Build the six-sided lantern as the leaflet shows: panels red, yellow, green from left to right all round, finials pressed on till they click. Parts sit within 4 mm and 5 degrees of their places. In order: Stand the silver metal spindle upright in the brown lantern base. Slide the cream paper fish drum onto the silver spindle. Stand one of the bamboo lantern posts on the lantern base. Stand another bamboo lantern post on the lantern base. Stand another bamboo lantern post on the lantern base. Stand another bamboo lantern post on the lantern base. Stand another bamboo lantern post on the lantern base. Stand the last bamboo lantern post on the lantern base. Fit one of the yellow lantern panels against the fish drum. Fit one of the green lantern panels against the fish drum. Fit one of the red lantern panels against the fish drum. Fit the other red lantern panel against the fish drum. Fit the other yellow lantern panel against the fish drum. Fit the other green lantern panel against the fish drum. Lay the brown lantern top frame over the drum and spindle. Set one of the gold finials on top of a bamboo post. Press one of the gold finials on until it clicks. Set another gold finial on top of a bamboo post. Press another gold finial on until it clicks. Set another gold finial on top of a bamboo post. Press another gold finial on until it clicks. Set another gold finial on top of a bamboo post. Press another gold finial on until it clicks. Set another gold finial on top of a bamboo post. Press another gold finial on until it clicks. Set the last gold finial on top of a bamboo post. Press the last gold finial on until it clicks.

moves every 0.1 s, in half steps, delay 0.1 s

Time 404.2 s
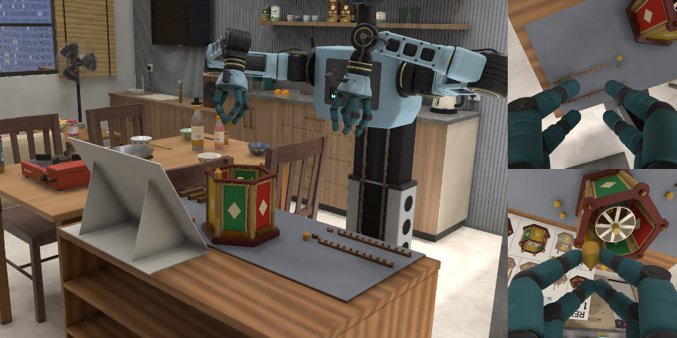C515 R487568640490594467591495459013t518484630i519513631m481508631r481497631e473535730 L560565596485599492456500590024t519520631i519480631m481480631r481520631e640530582

R592532443489512495500
R581546447493504501500
R567556451495498506500e513512435
R557562455497494510500
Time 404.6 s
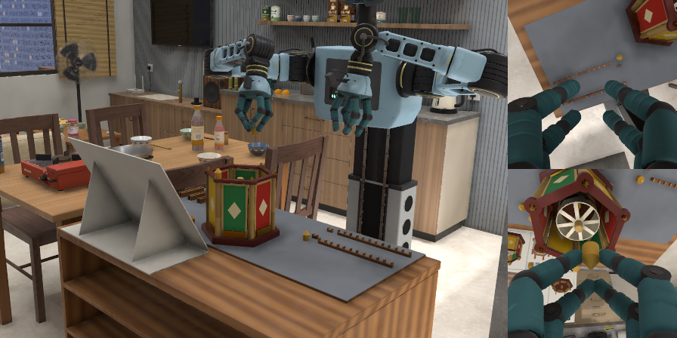C515 R502572630491592462586488451013t518484630i519513631m481508631r481497631e474536718 L560565596485599492456500590024t519520631i519480631m481480631r481520631e640530582

R548566459500490513500
R543568459502488514500
R539562464502488514500
R531554469501490512500
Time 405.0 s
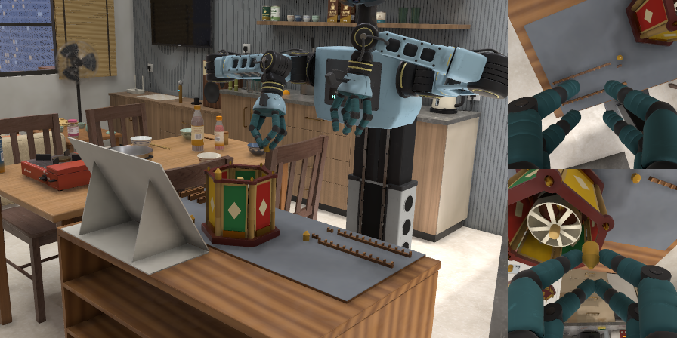C515 R511583622486591462589494455013t518484630i519513631m481508631r481497631e477539708 L560565596485598492456500590024t519520631i519480631m481480631r481520631e640530582

R522538480500492509500
R513522491
R505508498
hold
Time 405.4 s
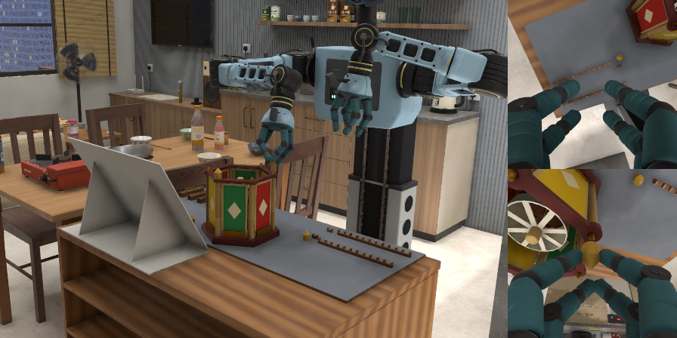C515 R515590618483591462591500459013t518484630i519513631m481508631r481497631e480541701 L560565596485598492456500590024t519520631i519480631m481480631r481520631e640530582

hold
hold
R500498500
R500496500
hold
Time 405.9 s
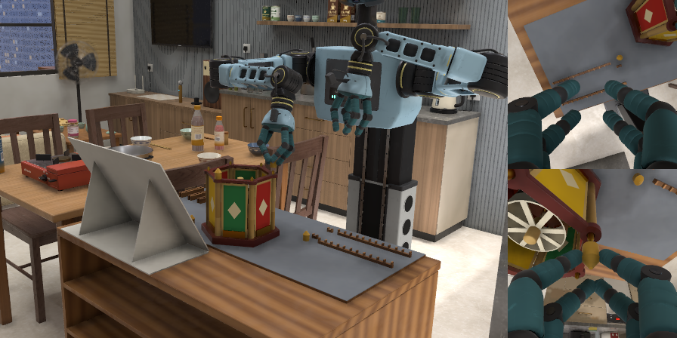C515 R515590617483591461591500459013t518484630i519513631m481508631r481497631e480542701 L560565596485598492456500590024t519520631i519480631m481480631r481520631e640530582

hold
R501502503
R501510503
R501514503
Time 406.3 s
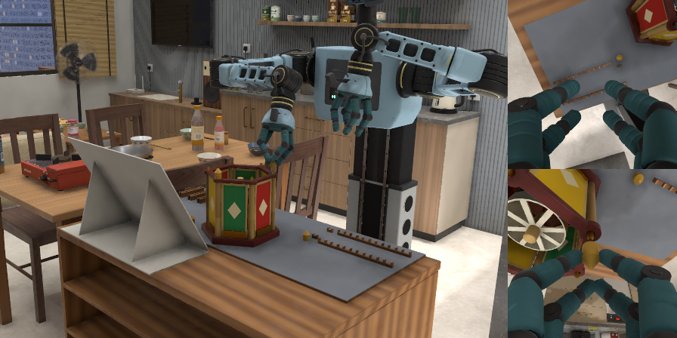C515 R515590617483591461591500459013t518484630i519513631m481508631r481497631e480542701 L560565596485598492456500590024t519520631i519480631m481480631r481520631e640530582

R499516502
R501516503
R501516503
hold
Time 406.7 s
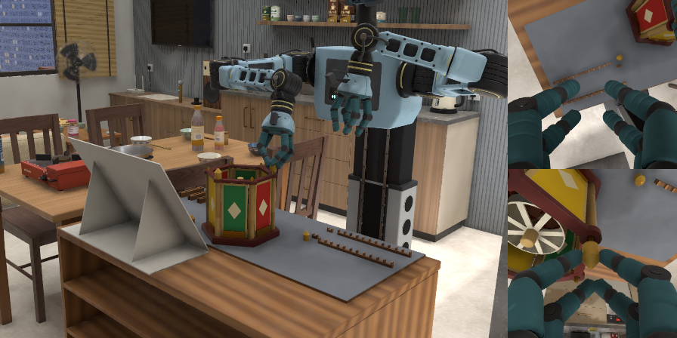C515 R515593617483591461591500459013t518484630i519513631m481508631r481497631e480543701 L560565596485598492456500590024t519520631i519480631m481480631r481520631e640530582

hold
hold
hold
R501502503t500504499i500494498m500493497r500507497
Rt500501500i500499500m500499500r500500501
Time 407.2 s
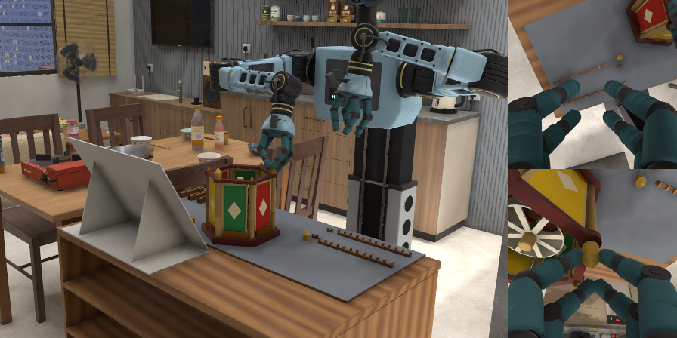C515 R515594617483591461591500460013t518484630i519513631m481508631r481497631e480544701 L560565596485598492456500590024t519520631i519480631m481480631r481520631e640530582

Rt500498500i500502500m500502500r500498500
Rt500496500i500504500m500504500r500496500
R501488503503500499500t500492500i500507500m500512500r500488499
R499478502505500498500t500493500r500485499
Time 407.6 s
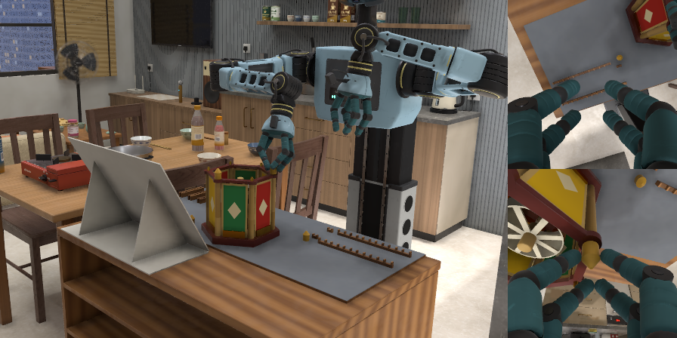C515 R515595617483591461591500459020t518481631i519516631m481511631r481493632e480544701 L560565596485598492456500590024t519520631i519480631m481480631r481520631e640530582

R497476501512500495500t500498500
R496484498521500490500t500503501i500501500
R496490498531500487500t500503501
R497492496537500485500t500502500
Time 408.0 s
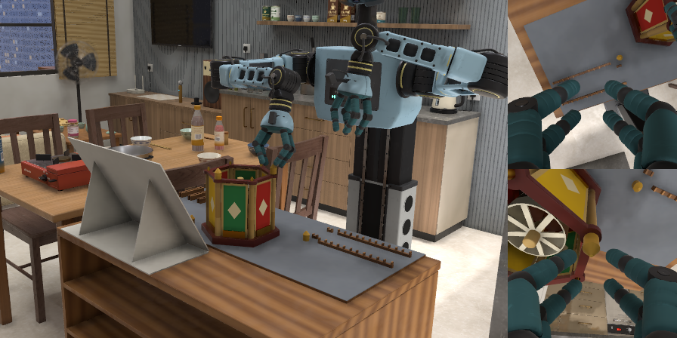C515 R515592617487594469591500459027t518478631i519521631m481521632r481480631e481542699 L560565596485598492456500590024t519520631i519480631m481480631r481520631e640530582

R497492496539500484500r500499500
R497492496539500484500
R499492497532500485500
R498494499523500489500
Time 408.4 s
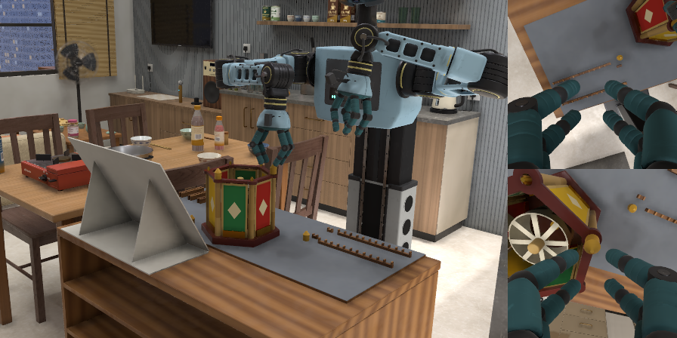C515 R514591616496600492591500460026t518479631i519521631m481521632r481479631e485541692 L560565596485598492456500590024t519520631i519480631m481480631r481520631e640530582

R499496502
R498498504505500498500
hold
hold
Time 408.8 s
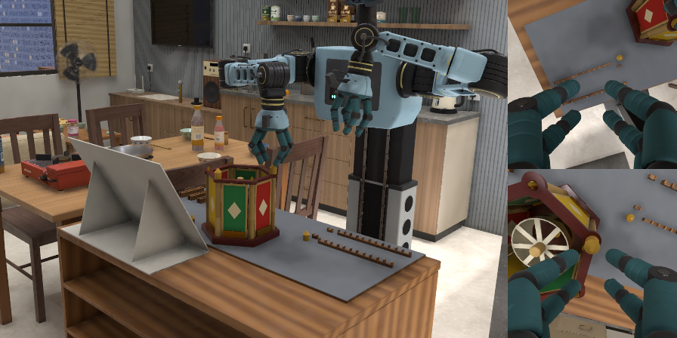C515 R514590616500600500591500460026t518479631i519521631m481521632r481479631e488541688 L560565596485598492456500590024t519520631i519480631m481480631r481520631e641530582

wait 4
R500498504
hold
hold
R500502504t500505500i500494499m500494499r500505500
R502504505501500498500
Rt500505500i500494500m500494500
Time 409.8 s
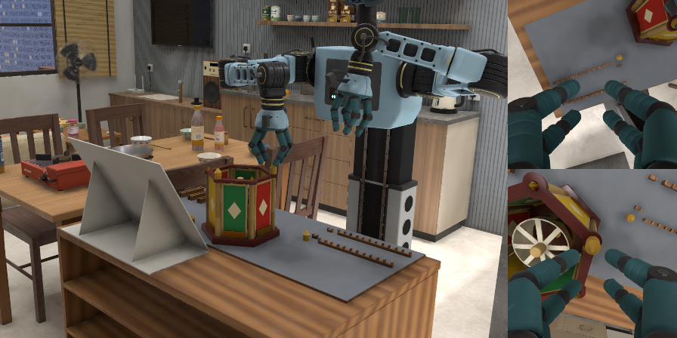C515 R514590616500600500591500460021t518481631i519519631m481519631r481481631e487541688 L560565596485598492456500590024t519520631i519480631m481480631r481520631e641530582

Rt500505500i500495500m500495500r500505500
Rt500505500i500496500m500495500r500505500
Rt500505500i500495500m500495500r500505500
Rt500505500i500495500m500495500r500505500
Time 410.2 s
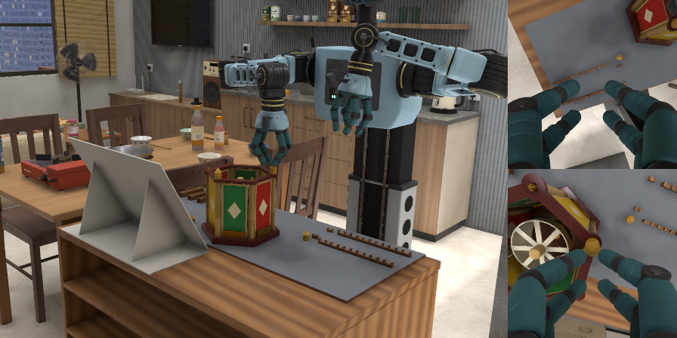C515 R514591617500600500591500460009t518487631i519513631m481513631r481487631e487541688 L560565596485598492456500590024t519520631i519480631m481480631r481520631e641530582

Rt500505500i500495500m500495500r500505500
R498506504t500505500i500495500m500495500r500505500
R498514504t500505500i500495500m500495500r500505500e499500502
R500520504t500502500i500498500m500498500r500503500
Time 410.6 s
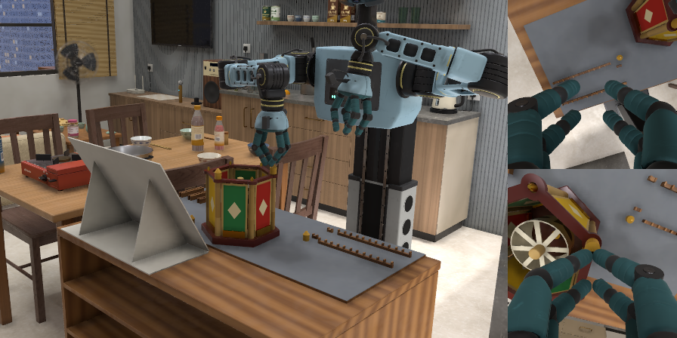C515 R514591617500600500591500460000t518493631i519508631m481507631r481492631e487541688 L560565596485598492456500590024t519520631i519480631m481480631r481520631e641530582

R501520503t500507497i500490496m500490496r500510496
R501520503t500505497i500491496r500509496
R499522502m500491496
R499522502i500493497
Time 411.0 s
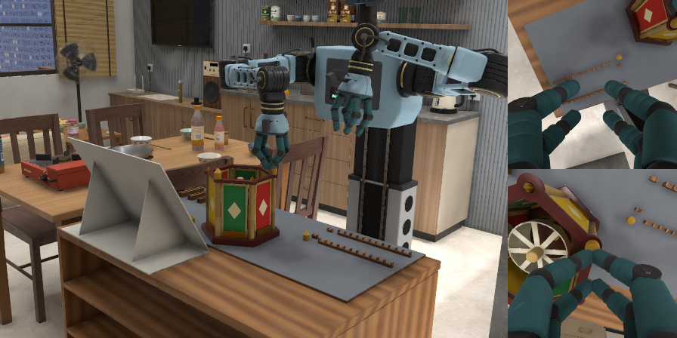C515 R514593617500600500591500460000t518495630i519506630m481506631r481494631e487541688 L561565596484598492456500590024t519520631i519480631m481480631r481520631e641530582

Ri500493497
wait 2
R499502502t500502499i500496499m500496498r500504498
R498486504t500499500i500499500m500501500r500500501
R496468503t500498500i500502500m500502500r500498500
